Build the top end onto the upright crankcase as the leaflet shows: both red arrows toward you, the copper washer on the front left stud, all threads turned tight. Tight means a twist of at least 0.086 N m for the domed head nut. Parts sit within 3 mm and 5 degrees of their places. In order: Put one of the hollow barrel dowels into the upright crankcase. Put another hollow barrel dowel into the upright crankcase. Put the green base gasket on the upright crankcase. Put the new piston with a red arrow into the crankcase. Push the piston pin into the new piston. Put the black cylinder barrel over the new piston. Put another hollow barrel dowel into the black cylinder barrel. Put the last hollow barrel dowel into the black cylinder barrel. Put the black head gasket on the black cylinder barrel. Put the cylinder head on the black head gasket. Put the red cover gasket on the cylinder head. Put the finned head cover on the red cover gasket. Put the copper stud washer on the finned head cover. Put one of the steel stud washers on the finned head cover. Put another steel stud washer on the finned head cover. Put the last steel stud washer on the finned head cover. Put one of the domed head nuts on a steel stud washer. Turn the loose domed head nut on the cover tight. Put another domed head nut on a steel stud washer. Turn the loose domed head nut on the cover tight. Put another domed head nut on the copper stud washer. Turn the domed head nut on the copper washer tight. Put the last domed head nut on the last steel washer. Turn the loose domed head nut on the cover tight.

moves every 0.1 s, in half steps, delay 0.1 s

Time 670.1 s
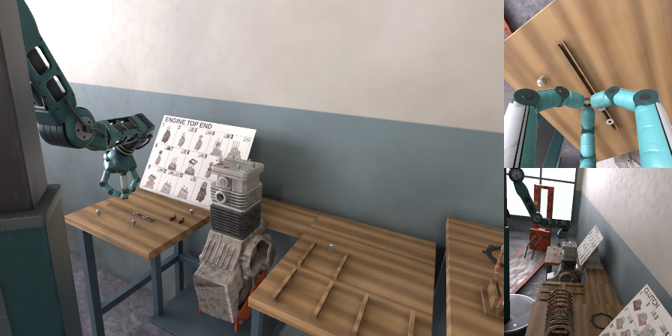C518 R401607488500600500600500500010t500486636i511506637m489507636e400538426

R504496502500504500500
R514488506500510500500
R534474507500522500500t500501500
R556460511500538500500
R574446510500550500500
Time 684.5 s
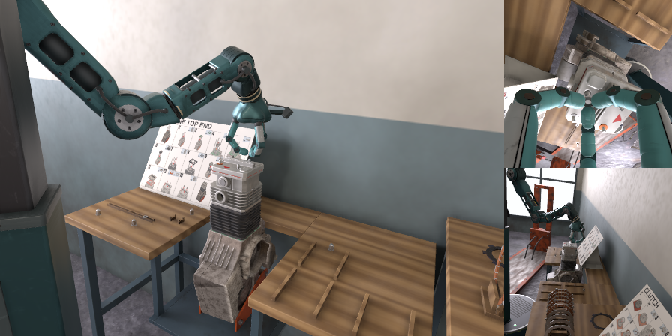C518 R502559456500600500443500418010t500486636i512507636m489506637e438527414

R498516502498500502500
R498518502494500504500
R500514502490500504500
R500510502488500506500
hold
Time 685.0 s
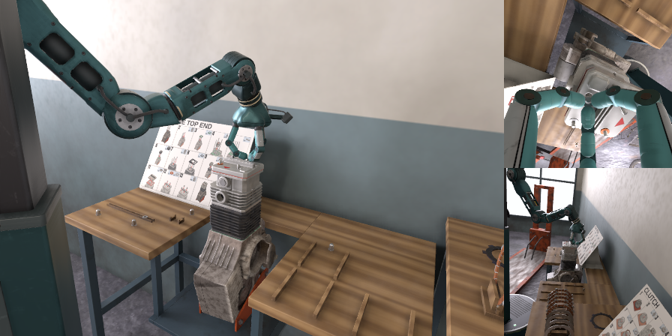C518 R501562456498600496443495418010t500486636i512507636m489506636e438527415

R500502500
hold
hold
Ri499499499m500499500
Rt500500499i499500500
Rt500499500i501501500m499501500
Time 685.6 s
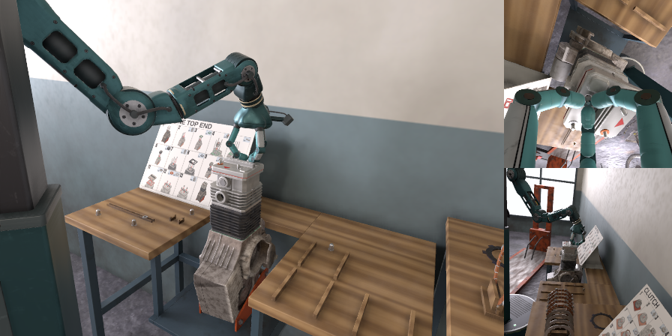C518 R501563456496600493443492418010t500486636i512507636m489506637e439526416

Rt500498500i502501500m498501500
Rt500497500i503502500m497502500
Rt500497500m496502500
hold
hold
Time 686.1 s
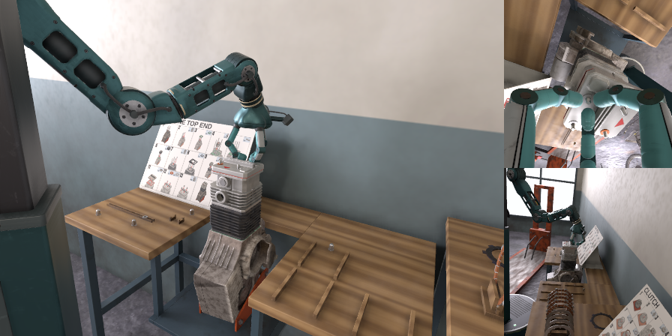C518 R501563456496600493443492418017t500483636i515509637m486508636e439526416

R500496500
R500490500
R500478500
R500464500
R500458500
R498460500
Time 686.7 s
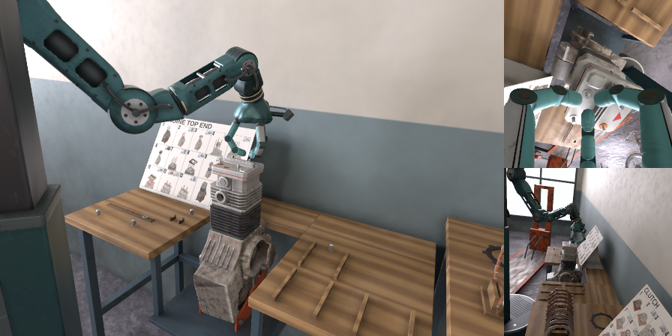C518 R501558456496600493443492418019t500483636i515509637m485509637e440524417

R498472500
hold
hold
R500500500
hold
